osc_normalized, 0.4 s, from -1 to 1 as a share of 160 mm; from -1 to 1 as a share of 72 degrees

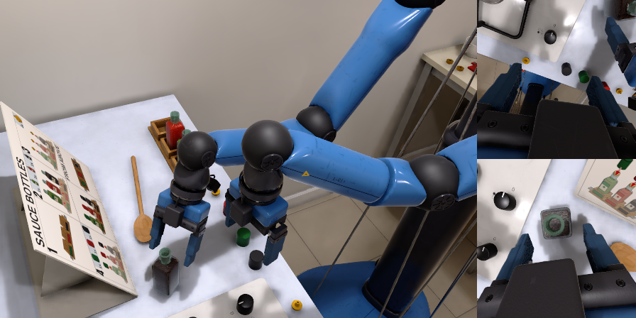R 683 -237 103, 39 17 -91, 39 -92 0, 72. L 600 -105 224, 0 0 -100, 0 -100 0, 94. Base. Camera 971 212 876, -51 -51 -69, -76 64 8

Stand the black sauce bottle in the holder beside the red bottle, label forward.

[0.112, 0.040, -0.189, -0.003, -0.006, -0.026, -0.26, 0.000, 0.000, 0.000, 0.000, 0.000, 0.000, -1.00, 0.000, 0.000, 0.000]
